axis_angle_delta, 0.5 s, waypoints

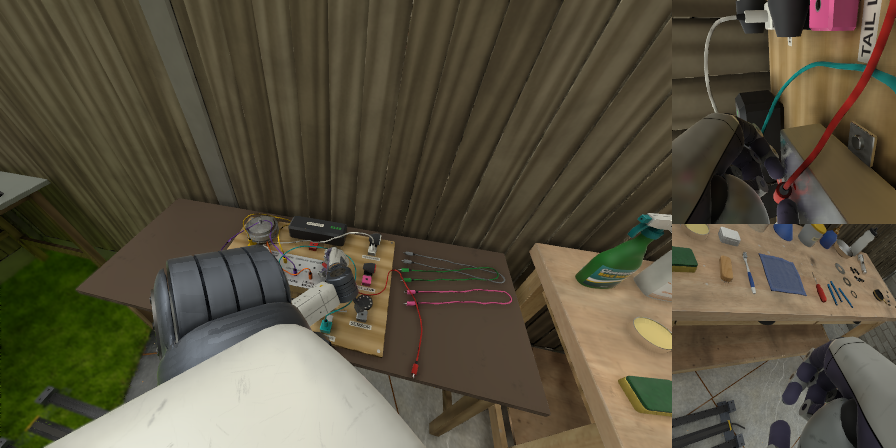R 391 -472 1202, 0 0 -100, 100 0 0, 6, tips 18 32 106, 18 62 108, 7 44 74, -10 40 66, -22 39 59. L 341 545 854, -31 69 -66, -91 -41 0, 9, tips 17 -30 106, 18 -64 108, 6 -44 72, -10 -41 63, -22 -39 57. Base. Head 58 43. Camera 92 69 1558, 38 62 -69, 85 -52 0

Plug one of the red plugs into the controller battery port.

right position: 0.1 0.1 0.0; rotation: -0.81 0.58 0.02 0.1; gripper: 0.7; thumb: 0.0 0.0 0.0; index: 0.0 0.0 0.0; middle: 0.0 0.0 0.0; ring: 0.0 0.0 0.0; little: 0.0 0.0 0.0
left position: -0.1 0.1 -0.4; rotation: 0.00 0.00 1.00 0.5; gripper: 0.0; thumb: 0.1 -0.8 -0.3; index: 0.2 1.0 -0.3; middle: 0.0 0.0 -0.4; ring: 0.0 0.0 -0.3; little: 0.1 0.0 -0.2
base: 0.0 0.0 0.0
head: -0.1 0.0
